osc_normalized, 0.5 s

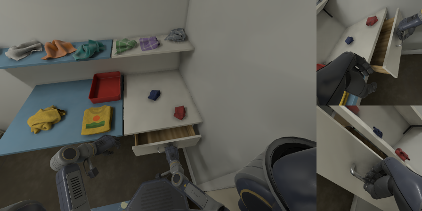R 345 -120 668, 42 0 -91, 91 1 42, 0, tips 15 40 123, 22 53 125, 4 53 125, -13 56 121, -27 54 110. L 349 172 851, 6 -7 -100, -64 76 -9, 23, tips 15 -28 124, 21 -66 125, 4 -66 125, -12 -66 121, -28 -68 109. Base. Head -10 52. Camera 107 -23 1490, 61 -10 -79, -17 -98 -1

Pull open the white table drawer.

[-0.269, 0.000, 0.007, 0.009, 0.012, -0.007, 1.00, 0.000, 0.000, 0.000, 0.000, 0.000, 0.000, 0.000, 0.000, 0.000, 0.000, 0.000, 0.000, 0.000, 0.000, 0.000, 0.000, 0.000, 0.000, 0.000, 0.000, 0.000, 0.51, 0.000, 0.000, 0.000, 0.000, 0.000, 0.000, 0.000, 0.000, 0.000, 0.000, 0.000, 0.000, 0.000, 0.000, 0.000, 0.000, 0.000, 0.000, 0.000, 0.000]
